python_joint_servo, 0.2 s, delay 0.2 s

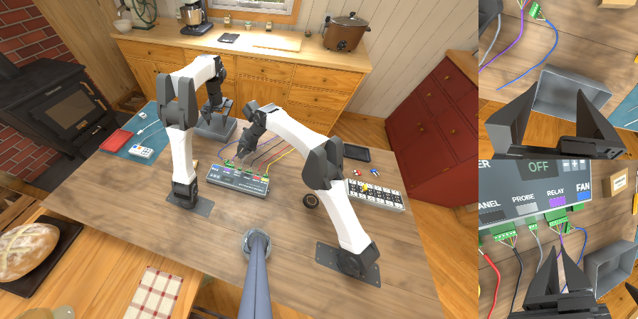R joints 53 56 41 65 71 53, 307 183 62, -8 43 -90, -4 90 44, 11. L joints -6 24 74 81 87 0, 396 326 125, 1 -5 -100, -11 99 -5, 73. Camera -92 26 635, 54 21 -81, 35 -93 0
right.servo_j([0.933, 0.977, 0.715, 1.128, 1.238, 0.926])
right.gripper.move(0.011)
left.servo_j([-0.101, 0.425, 1.291, 1.421, 1.524, 0.006])
left.gripper.move(0.073)

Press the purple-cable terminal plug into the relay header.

right.servo_j([0.972, 0.987, 0.780, 1.045, 1.229, 0.952])
right.gripper.move(0.007)
